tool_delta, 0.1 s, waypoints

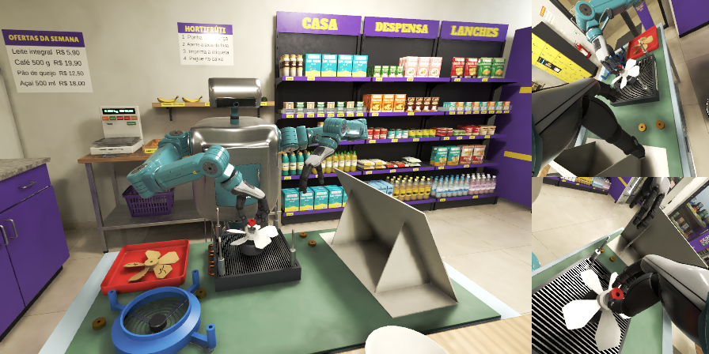R -44 357 747, -1 100 0, 96 0 29, 20, tips 15 27 124, 24 61 125, 6 63 125. L 163 296 901, 0 100 0, 69 0 73, 96, tips 15 12 123, 24 -106 124, 6 -106 126. Base. Camera 1291, 0 28 96, 100 1 0

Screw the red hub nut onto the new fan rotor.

R500500506500500500485t501514496i498492497m500495498 L500500500500500499500t500500500i500500501m500500500 B500500500
